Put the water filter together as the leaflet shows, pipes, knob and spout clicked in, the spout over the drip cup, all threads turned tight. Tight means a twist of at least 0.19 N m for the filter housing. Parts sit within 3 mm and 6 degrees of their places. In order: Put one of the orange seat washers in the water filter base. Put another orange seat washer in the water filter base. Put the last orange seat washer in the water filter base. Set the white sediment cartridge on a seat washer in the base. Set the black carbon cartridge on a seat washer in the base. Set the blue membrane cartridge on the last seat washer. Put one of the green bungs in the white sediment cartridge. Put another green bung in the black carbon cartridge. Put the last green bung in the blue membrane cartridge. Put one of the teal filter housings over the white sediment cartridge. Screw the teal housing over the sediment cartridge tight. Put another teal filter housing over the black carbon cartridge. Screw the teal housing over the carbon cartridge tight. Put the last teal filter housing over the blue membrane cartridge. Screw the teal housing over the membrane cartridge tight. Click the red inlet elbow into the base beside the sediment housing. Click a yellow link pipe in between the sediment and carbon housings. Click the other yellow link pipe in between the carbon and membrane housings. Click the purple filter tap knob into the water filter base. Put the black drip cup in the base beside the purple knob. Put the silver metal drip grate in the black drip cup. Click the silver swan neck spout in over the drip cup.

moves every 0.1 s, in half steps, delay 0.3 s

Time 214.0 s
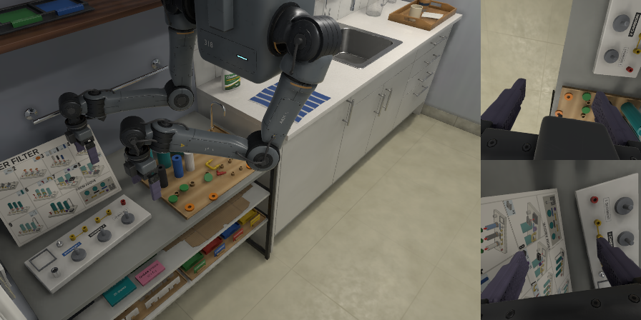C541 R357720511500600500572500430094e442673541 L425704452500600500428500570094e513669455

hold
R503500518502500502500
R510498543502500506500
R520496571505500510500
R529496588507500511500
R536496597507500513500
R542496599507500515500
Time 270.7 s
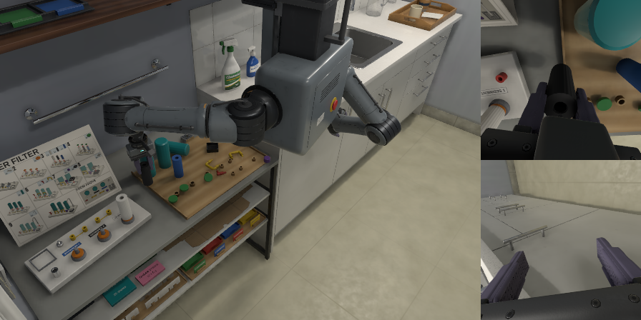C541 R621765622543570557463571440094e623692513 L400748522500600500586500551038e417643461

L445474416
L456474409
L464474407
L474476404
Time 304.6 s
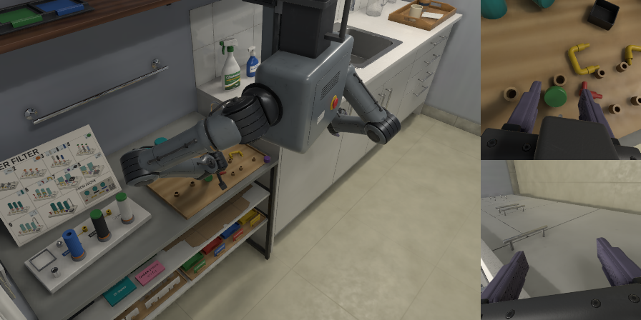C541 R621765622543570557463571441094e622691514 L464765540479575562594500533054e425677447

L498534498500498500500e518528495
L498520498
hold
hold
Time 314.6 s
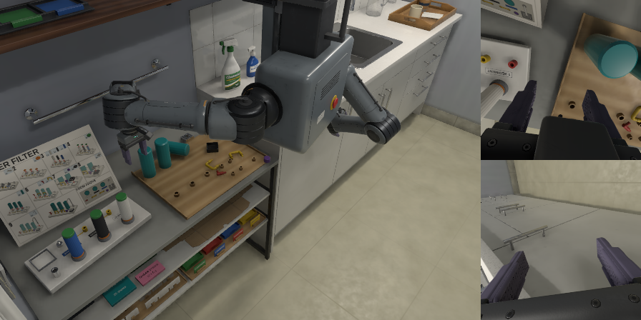C541 R621765622543570557463571441094e622691514 L397736529499600500563501577066e417639463

L540500599500500498500
L540504593502500498503
L532514570
L520524543
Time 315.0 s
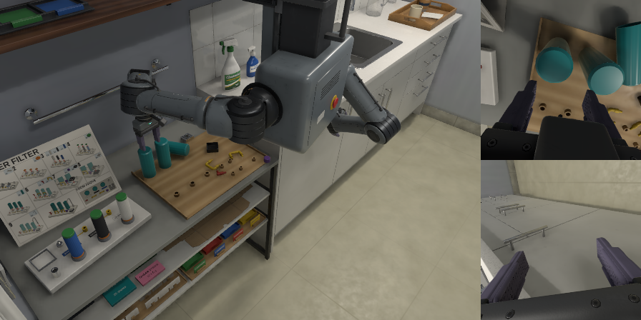C541 R621765622543570557463571441094e622691514 L406737551499600499563501577066e423641483

L508518519
hold
hold
hold
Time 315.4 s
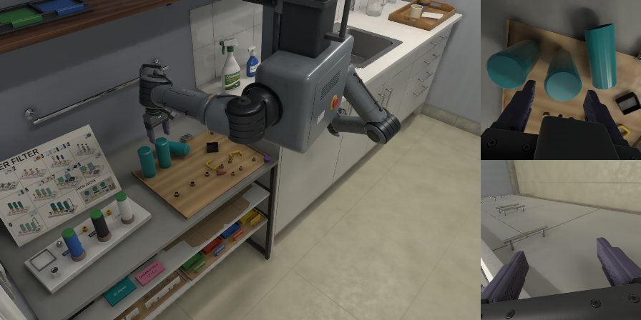C541 R621765622543570557463571441094e622691514 L412740565500600500563500577069e433645498

hold
hold
L500520500
L502538500498500500500
L504550498
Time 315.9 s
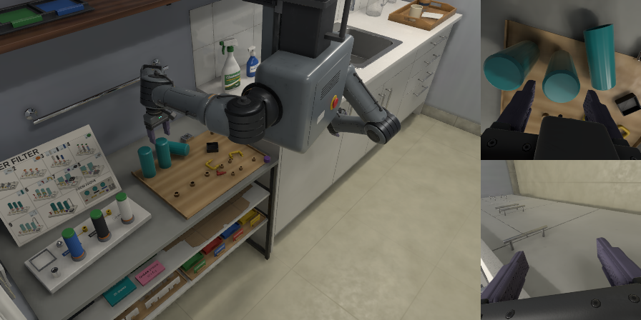C541 R621765622543570557463571441094e622691514 L412740565500600500563500577069e433646499

L502548500
L500540500
L500526500
L500514500
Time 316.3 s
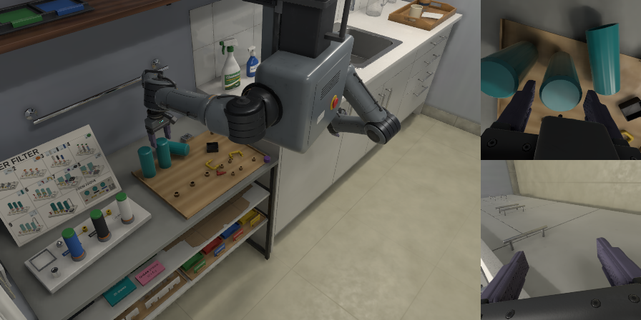C541 R621765622543570557463571441094e622691514 L413747565500600499563500577069e436650501

hold
hold
L500500500500502500495
hold
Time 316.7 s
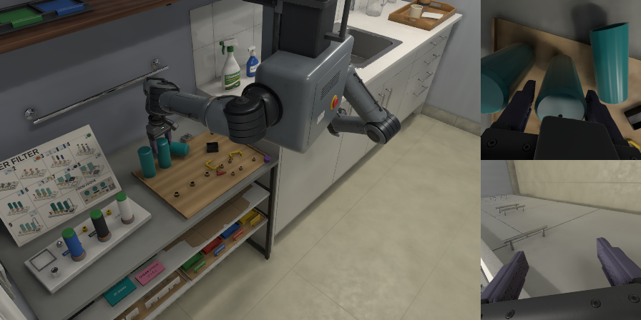C541 R621765622543570557463571441094e622691514 L413753565500600499563500577069e438654503

hold
hold
L500498500500498500495
hold
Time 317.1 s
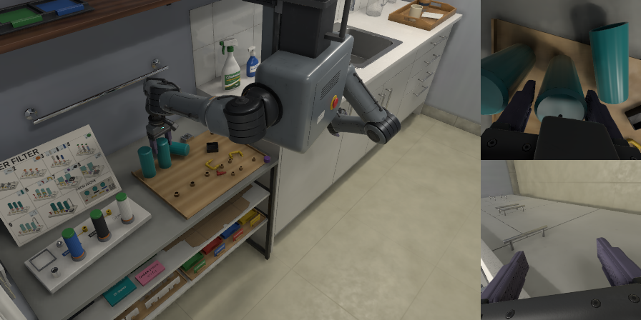C541 R621765622543570557463571441094e622691514 L413754565500600499564500577066e438654503

L500500500500500500495
hold
L500500500500500500495
hold
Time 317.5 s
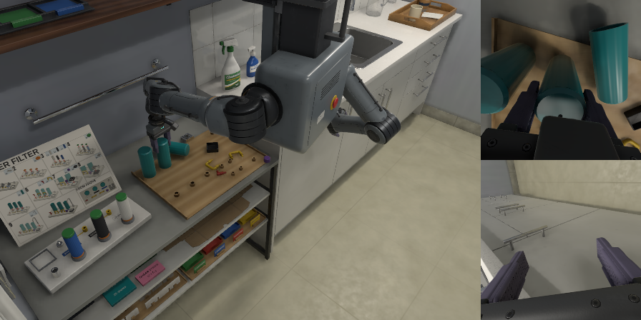C541 R621765622543570557463571441094e622691514 L413753565500600499563500577058e438654503

hold
L500474500
L500444500502500500500e472458480
L498418498
L499404492
L501396490e476424474
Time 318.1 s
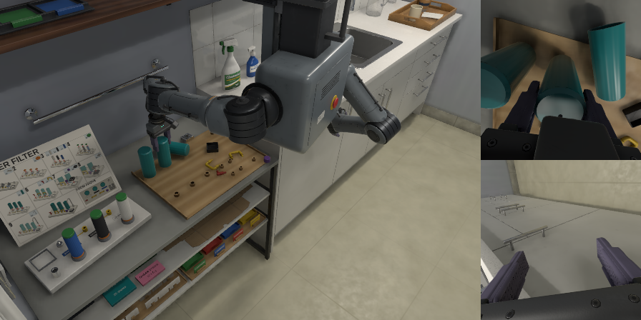C541 R621765622543570557463571441094e622691514 L413749565500600500564500577058e437653502

L501396484e482412473
L500398472e481412461
L501404458e482412451
L501416440e479422434
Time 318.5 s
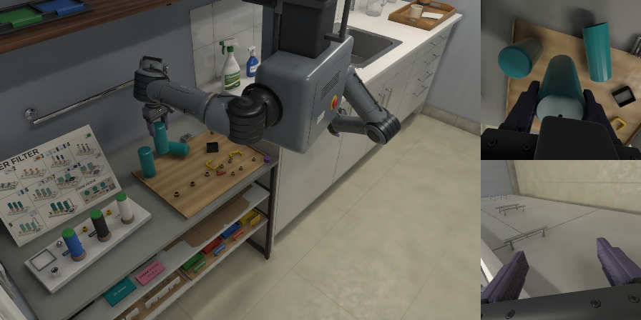C541 R621765622543570557463571441094e622691514 L413728563500600501564500577058e430639496

L502430426e480428423
L503456411e479446411
L504480401
L501500396
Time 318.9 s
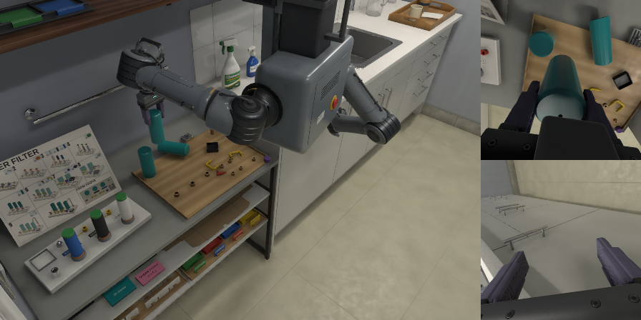C541 R621765622543570557463571441094e622691514 L413708552500600501564500577058e426620485

L496508396
L488514397e488502405
L480514397e494504406
L472514400e501506410
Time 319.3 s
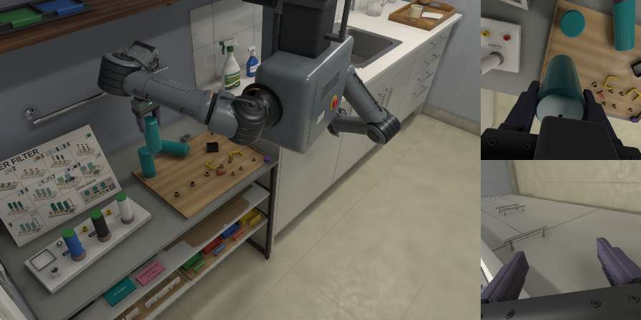C541 R621765622543570557463571440094e622691514 L413705531500600501564500577058e421613463

L466516400
L458514405
L452516408
L447516412
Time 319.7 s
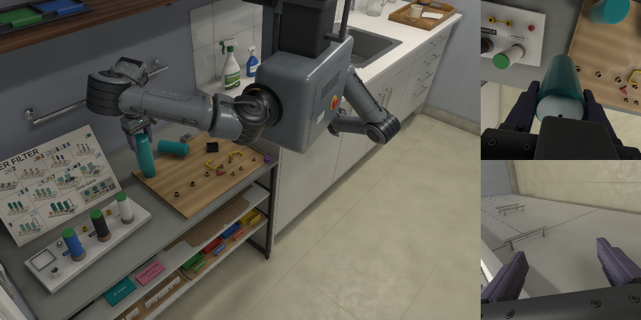C541 R621765622543570557463571440094e622691514 L408708508500600500564500577058e419614442

L447516416e514510445
L454512431
L464508453
L480504476
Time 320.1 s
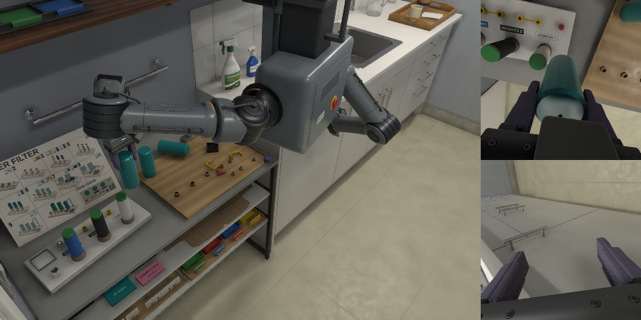C541 R621765622543570557463571440094e622691514 L397712488500600500564499577058e421618425

hold
L500500500
hold
L500502500
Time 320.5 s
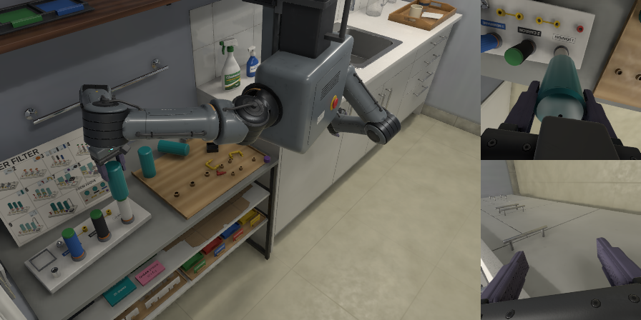C541 R621765622543570557463571441094e622691514 L391713479500600500564500577058e423619418

L500514502498500500500
L500530502
L500540502
L500548500
L500562500
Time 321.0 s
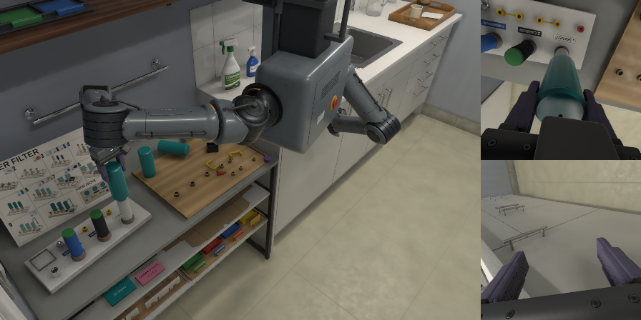C541 R621765622543570557463571441094e622691514 L391715479500600500564500577058e422620419

L500574500500500502500e491544509
L502578500e491548511
L500572500e493542511
L500552500
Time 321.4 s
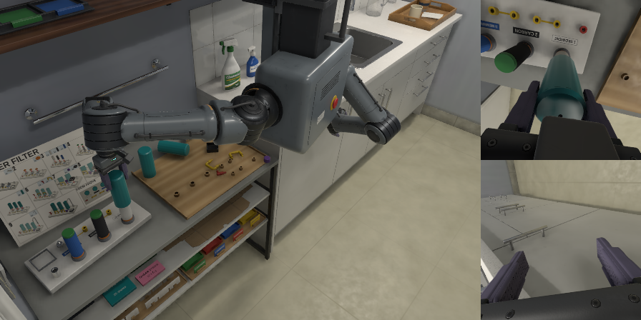C541 R621765622543570557463571441094e622691514 L391726480500600499564501577058e421625421

L500532498
L498522500
L500522500
hold
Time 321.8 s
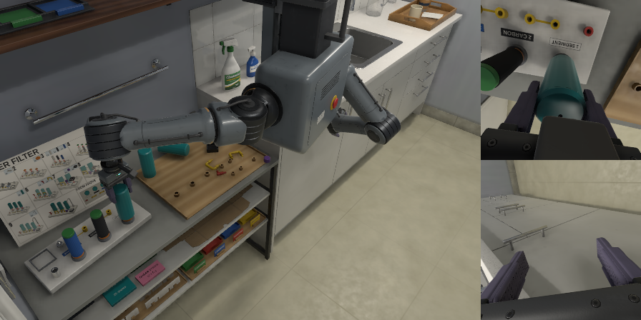C541 R621765622543570557463571441094e622691514 L391741480500600499564501577058e419634423

L500504500
hold
hold
L500500500500516500507
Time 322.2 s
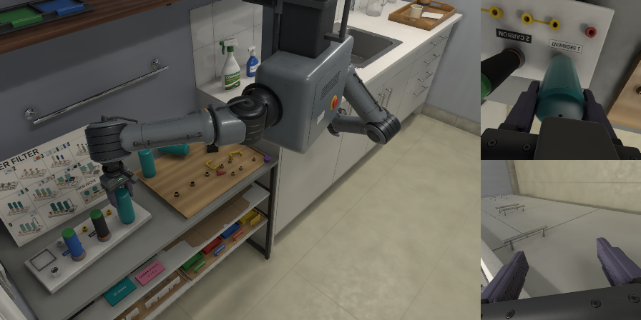C541 R621765622543570557463571441094e622691514 L391745479499600499564501577058e419636424

L500502500500536500500
L500502500500566498500e498502498
L502502500500594498500
L502502500500606498500e500502502
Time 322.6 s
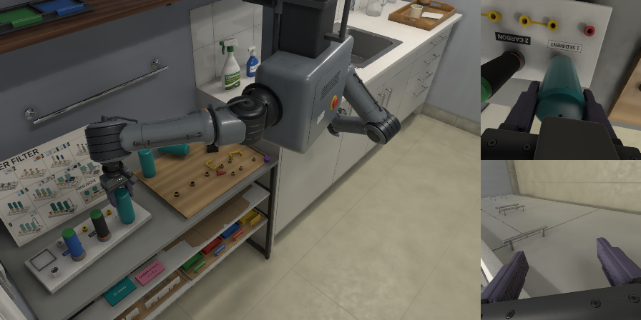C541 R621765622543570557463571441094e622691514 L391745479499600499567501574058e419636424

L502502502500608498500
L502502502500608498500e500506502
L502500502500610498500
L502500500500610498500
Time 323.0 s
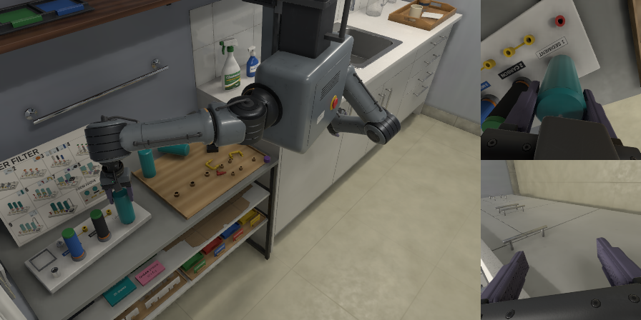C541 R621765622543570557463571441094e622691514 L391746479499600499600501510058e419636425

L502500500498610498500e498502500
L502500500498608498500
L502500500500608498500e500502500
L502500500500608498500
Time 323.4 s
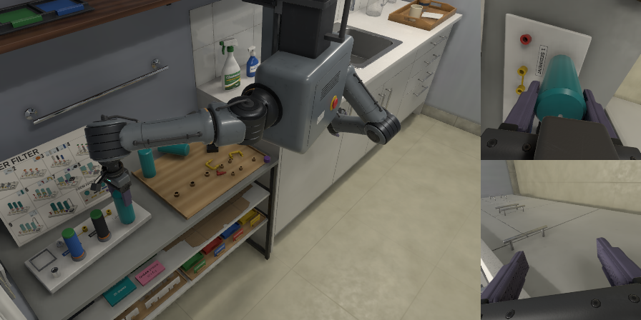C541 R621765622543570557463571441094e622691514 L391746480499600499574500433058e419635425

L502500500498610498500
L502500500498610498500e498504500
L502500500498608498500
L502500500498608498500e498506500
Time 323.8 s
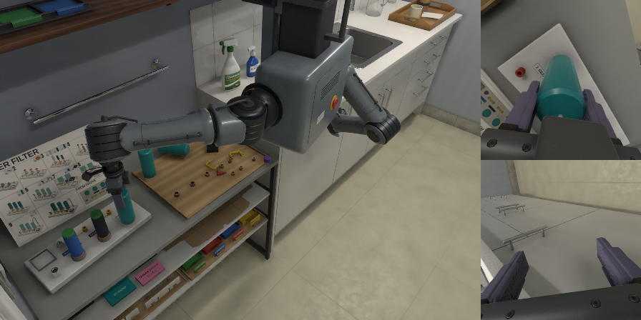C541 R621765622543570557463571441094e622691514 L391746480499600500502500400058e419636424

L502500500498610500500
L502500500498608500500
L502500500498610500500e498498500
L502500500498610500500
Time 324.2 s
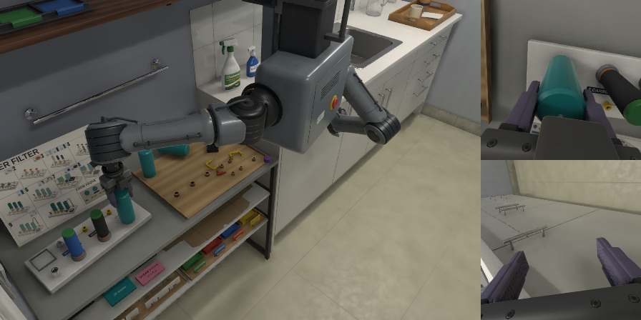C541 R621765622543570557463571441094e622691514 L391746480500600500427500431058e419636424

L502498500498608500500e500504500
L502498500498608500500
L502498500500610500500
L502498500500610498500
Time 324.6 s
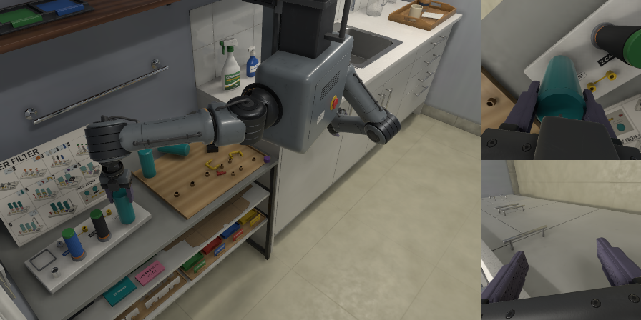C541 R621765622543570557463571441094e622691514 L391746480500600500400500507058e419636425

L502498500498602498500
L502498500498564500500
hold
hold
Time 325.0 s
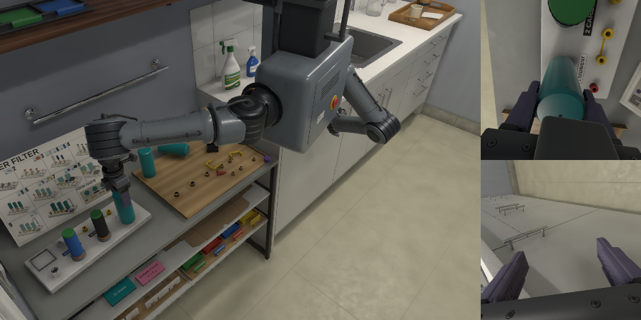C541 R621765622543570557463571441094e622691514 L391746480499600500437500577058e418635425

hold
hold
L502498500500500498510
hold
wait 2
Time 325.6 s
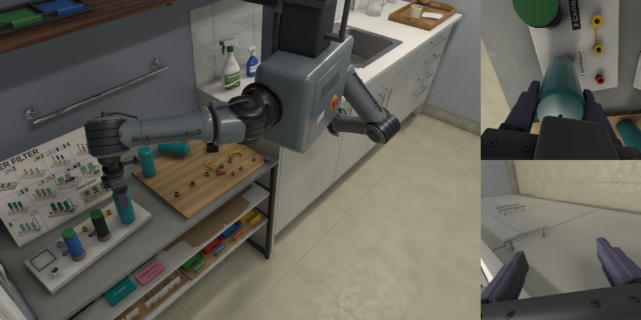C541 R621765622543570557463571441094e622691514 L391746480499600499452500588058e418634426

hold
hold
L500500500500476500500
L500500500500436502500
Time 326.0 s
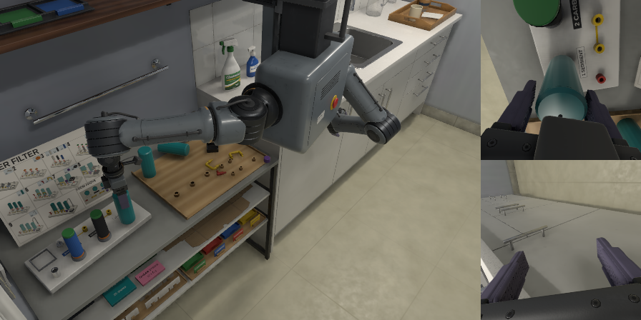C541 R621765622543570557463571441094e622691514 L391746480500600499453500588068e418633426

L500500500500408502500e502508494
L500500498500400500500
L498500500500398500500
L500500500500398500500
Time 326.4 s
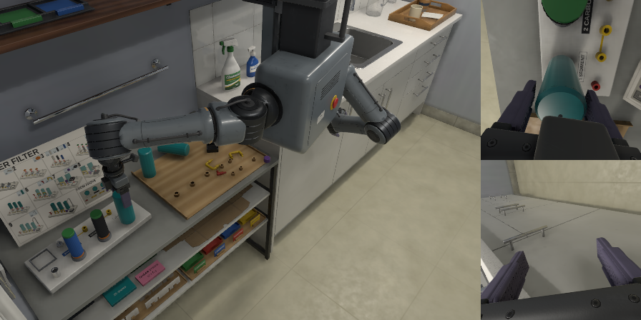C541 R621765622543570557463571441094e622691514 L391746480499600499427500569068e418635425

L500500500500398502500
L500500500500400502500
L500500500500400500500e503510494
L500500500500398500500
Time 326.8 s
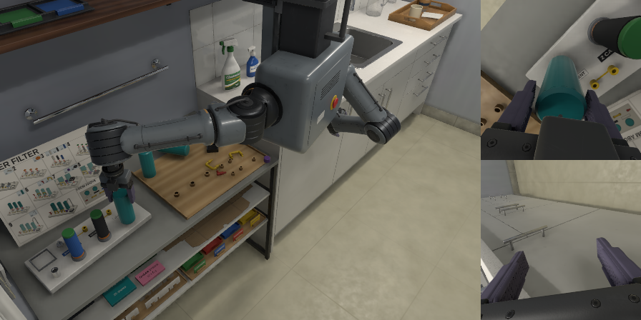C541 R621765622543570557463571441094e622691514 L391746480500600499400500498068e419638424

L500500500500398502500
L500500500500400502500
L502500500500400500500e503508494
L500500500500398500500
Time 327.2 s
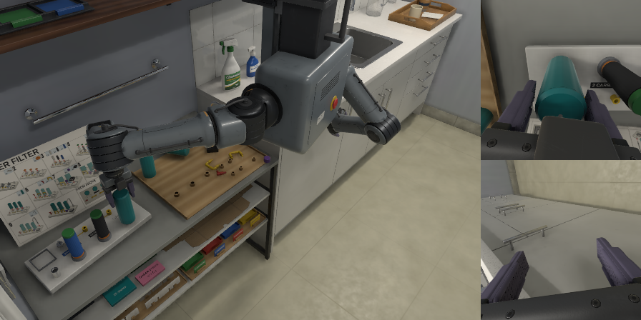C541 R621765622543570557463571441094e622691514 L391746480500600499429499429068e419641423

L500500500500398502500
L500500500500400502500
L500500500500400500500e504508496
L500500500500398500500
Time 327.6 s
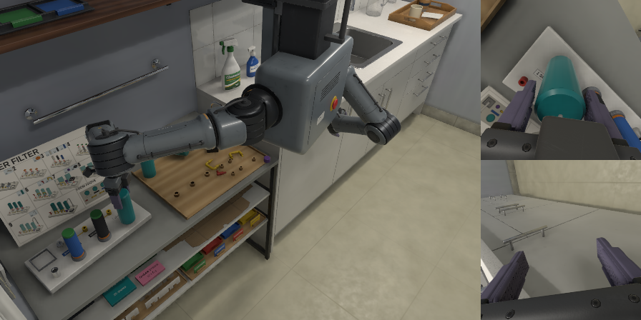C541 R621765622543570557463571441094e623692514 L391746480500600499499499400068e420643421

L498500500500398502500
L500502500500398502500
L502500500500398500500e502506498
L500500500500400500500
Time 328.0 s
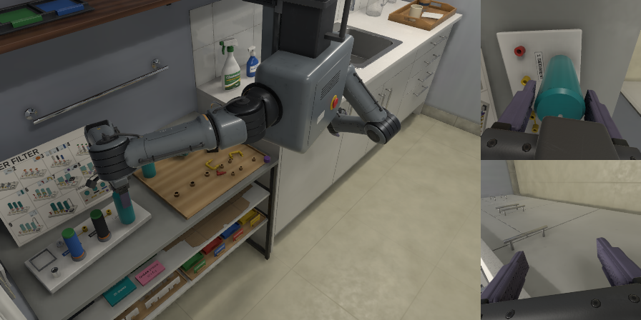C541 R621765622543570557463571441094e622691514 L391746480500600499569499427068e420646421

L498500500500400502500
L500500500500398502500
L502500500502420500500
L500500500500464500500
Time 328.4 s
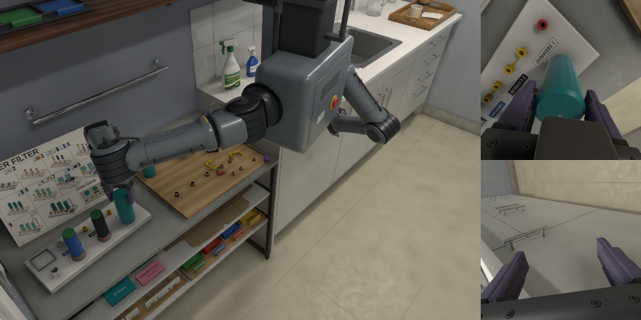C541 R621765622543570557463571441094e622691514 L391746480500600499600500495068e421648420

L500500500500492500500
hold
L500500500500500500497
hold
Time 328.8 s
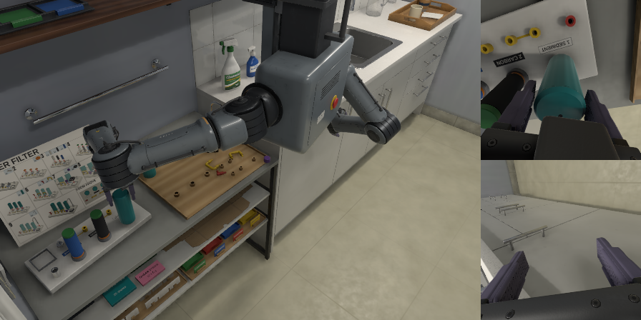C541 R621765622543570557463571441094e622691514 L391746479500600499592501540068e421650419

hold
hold
L500500500500500500497
hold
L500500500500500500497
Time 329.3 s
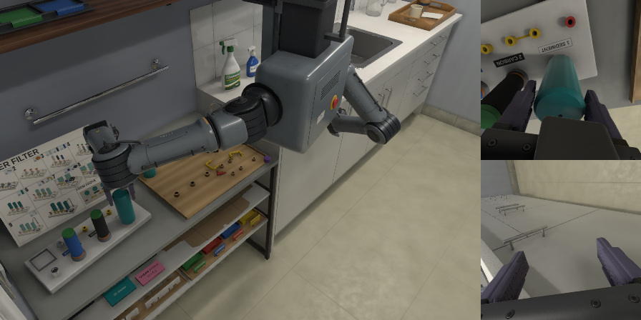C541 R621765622543570557463571441094e622691514 L391746480500600499592501540065e421650419

hold
L502500500500500500497
hold
hold
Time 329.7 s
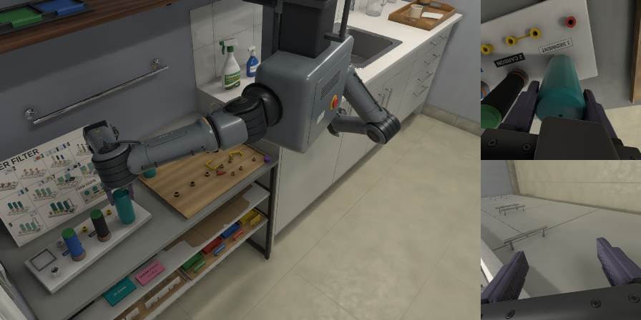C541 R621765622543570557463571441094e622691514 L391746479500600499592501540059e421650419

hold
L502502500500510500500
L502504500500524500500
L502504500500550500500e496490504
L502504500500580498500
L502504500500600498500
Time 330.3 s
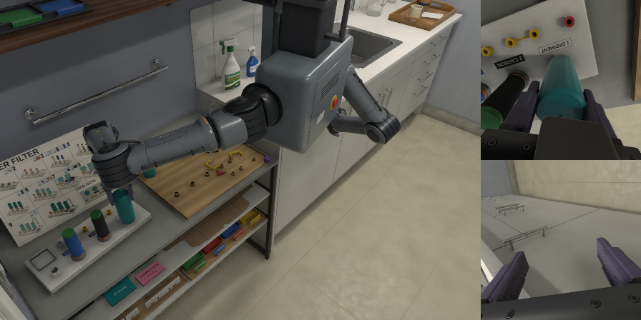C541 R621765622543570557463571441094e622691514 L391746479499600499594501535058e421650419

L502504500500608498500
L502504500500610498500
L502504500500608498500e495486508
L502504500498608498500
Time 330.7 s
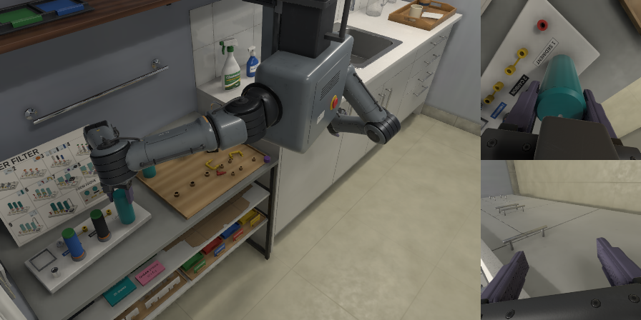C541 R621765622543570557463571441094e622691514 L391746479500600499597500474058e421648420

L502504500498610498500
L504504500500608498500
L504504500500608498500
L504502500498608498500e495484510
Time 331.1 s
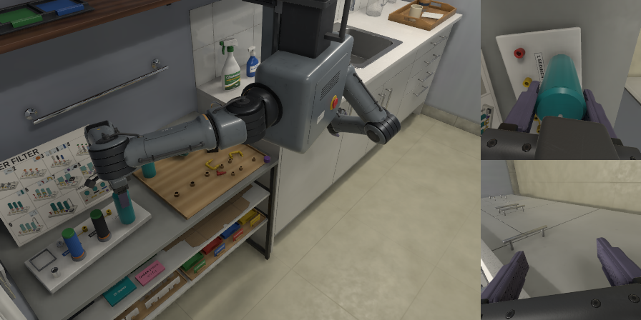C541 R621765622543570557463571441094e622691514 L390746480499600499547500412058e420646421

L504502500498608498500
L502502500498608498500
L502502500498608498500
L502502500498608498500e497484510
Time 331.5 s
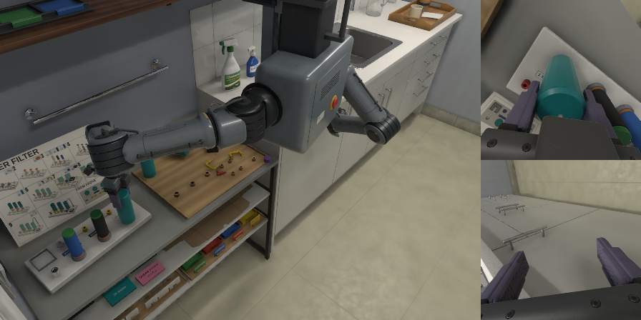C541 R621765622543570557463571441094e622691514 L390746480499600500468499405058e420643421

L502502500498608500500
L502502500498608500500
L502502500498608500500e497484510
L502502500498608500500
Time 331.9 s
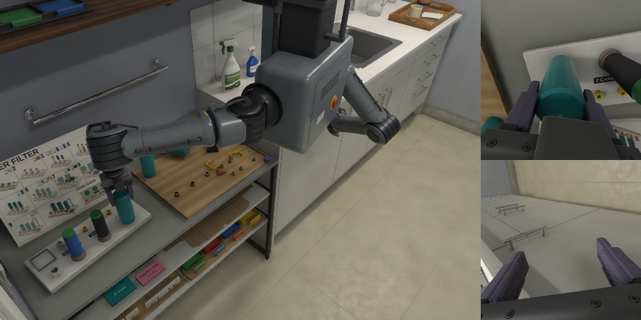C541 R621765622543570557463571441094e622691514 L391746480500600500409500459058e419640423

L502502500498606498500
L502500500500606498500e497478510
L502500500500608498500
L502500500498584500500
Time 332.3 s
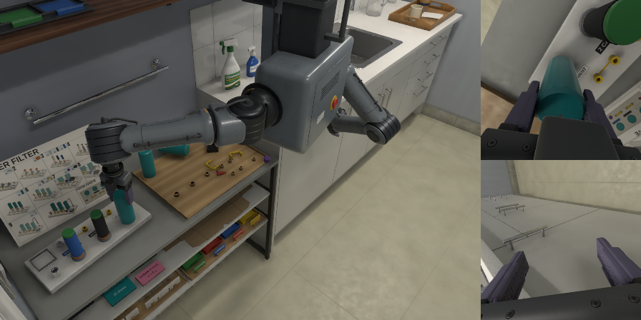C541 R621765622543570557463571441094e622691514 L391746480499600499408500538058e419637424

L502500500500540500500
hold
hold
L502500500500498500510
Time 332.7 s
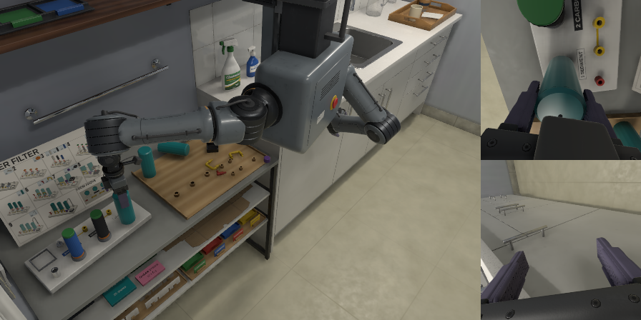C541 R621765622543570557463571441094e622691514 L391746480499600499452500587058e418633427

hold
hold
hold
L500500500500492500500
L498500500500456500500
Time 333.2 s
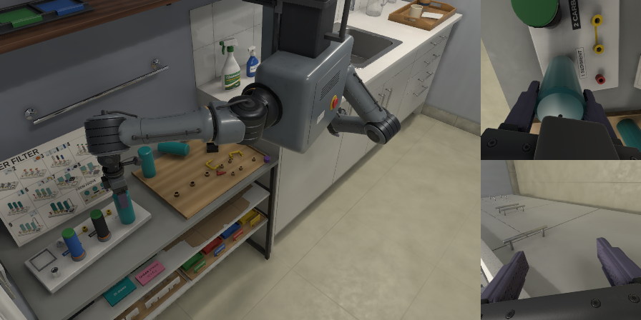C541 R621765622543570557463571441094e622691514 L391746480499600499453500588058e418633427

L498500500500418500500
L500500500500402500500
L500500498500400502500
L500500500500398502500
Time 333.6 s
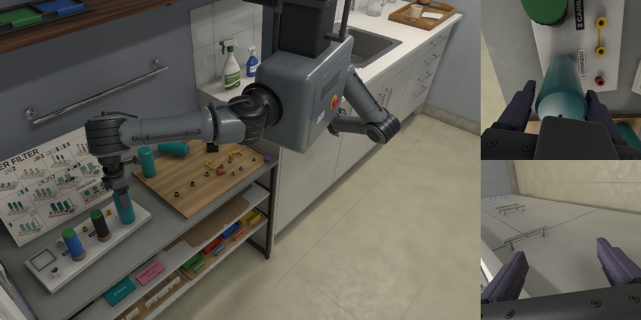C541 R621765622543570557463571441094e622691514 L391746480500600499441500580068e418634426

L500500500500398500500e502510496
L500500500500400500500
L500500500500400502500
L500500500500398502500
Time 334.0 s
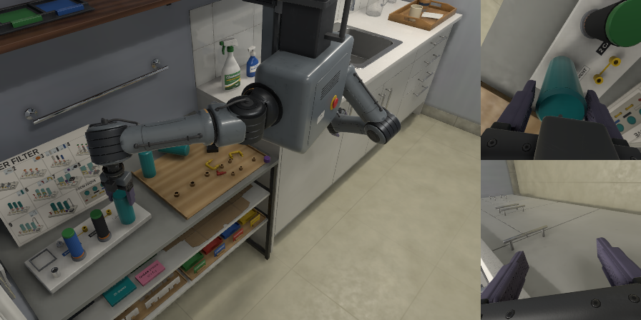C541 R621765622543570557463571441094e622691514 L391746479499600499402500518068e419638424

L500500500500398500500
L500500500500398500500e503508494
L500500500500400502500
L500498500500400502500
